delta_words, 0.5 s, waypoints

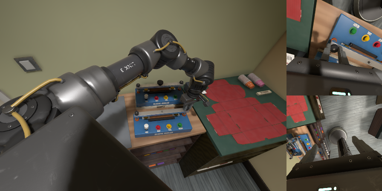R 427 229 -16, 0 100 0, 23 0 -97, 110. L 264 618 442, 0 100 -1, -94 0 -34, 24. Head 40 49. Camera 1594, 0 75 66, 100 0 0

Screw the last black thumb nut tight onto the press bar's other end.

R left 1 tipaway 0 L right 0 tipaway 0 close 3
